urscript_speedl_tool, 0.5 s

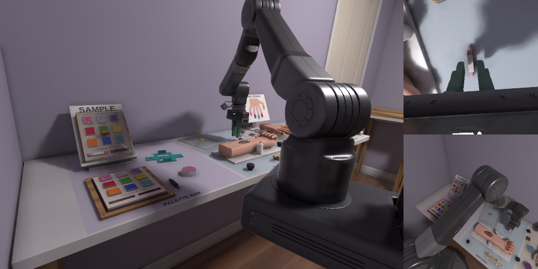R 186 284 1049, 0 100 0, -57 0 82, 20. Base. Camera 318, 1 27 96, 100 -5 0

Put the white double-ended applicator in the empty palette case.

speedl(in_tool([-0.003, 0.000, 0.029, 0.00, 0.00, -0.02]), a=5)
rq_move(209)
set_base([0.000, 0.000, 0.000])
